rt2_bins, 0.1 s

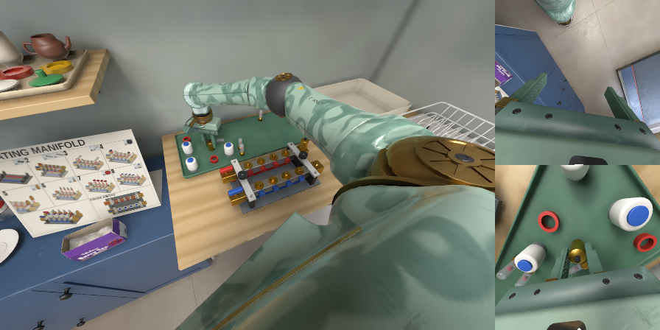R 596 -282 936, -1 -2 -100, 84 54 -2, 29. L 204 463 1123, 0 1 -100, -50 87 0, 110. Base. Head -42 50. Camera 109 -51 1412, 48 -43 -77, -67 -74 0

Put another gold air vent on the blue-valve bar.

0 128 128 133 128 128 128 199 128 128 128 128 128 128 0 128 128 128 128 128
